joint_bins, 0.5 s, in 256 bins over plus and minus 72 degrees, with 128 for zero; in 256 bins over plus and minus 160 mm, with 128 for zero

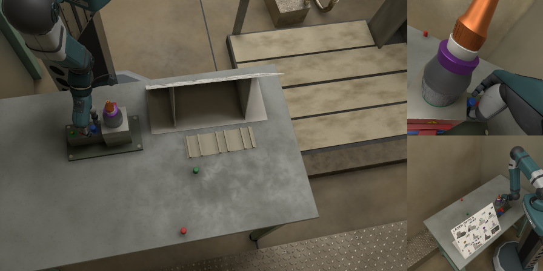R joints 74 68 134 -60 14, 181 -331 99, 14 1 -99, 10 -100 0, 17, tips 15 25 124, 15 69 126, 6 44 70. Torso joints 921. Base. Camera 605 -679 1296, -7 36 -93, 93 37 8

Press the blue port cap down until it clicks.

131 132 134 107 169 44 128 128 128 128 128 128 128 128 131 128 128 128 128
